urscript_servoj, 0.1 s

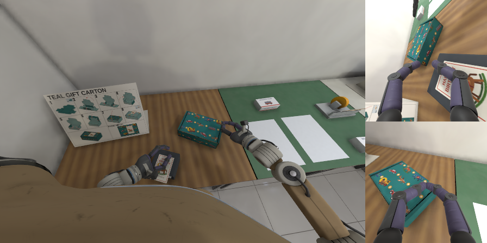R joints 8 25 -32 104 -15 -27 118, 472 -108 143, 74 53 -42, 58 -81 0, 0, tips 0 -7 146, 0 5 146. L joints -9 47 -77 126 46 -15 46, 260 131 127, 78 -50 -39, -59 -35 -73, 23, tips 0 20 146, 0 -20 147. Torso joints 579. Base. Head 14 55. Camera 84 18 657, 56 14 -82, 24 -97 0
servoj([0.1339, 0.4333, -0.5577, 1.8156, -0.2592, -0.4791, 2.0650]) # right
rq_move(255) # right
set_thumb([0.000, -0.007, 0.146]) # right
set_index([0.000, 0.005, 0.146]) # right
servoj([-0.1625, 0.8165, -1.3476, 2.2032, 0.8033, -0.2576, 0.8015]) # left
rq_move(208) # left
set_thumb([0.000, 0.020, 0.146]) # left
set_index([0.000, -0.020, 0.147]) # left
set_torso([0.579])
set_base([0.000, 0.000, 0.0000])
set_head([0.2447, 0.9595])

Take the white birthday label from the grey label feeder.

servoj([0.1350, 0.4334, -0.5572, 1.8181, -0.2607, -0.4823, 2.0672]) # right
set_thumb([0.000, -0.002, 0.144]) # right
set_index([0.000, -0.002, 0.143]) # right
servoj([-0.2912, 0.9266, -1.4248, 2.1888, 0.8816, 0.0217, 0.5495]) # left
rq_move(201) # left
set_thumb([0.000, 0.021, 0.146]) # left
set_index([0.000, -0.021, 0.147]) # left
set_torso([0.577])
set_base([0.000, 0.000, 0.0001])
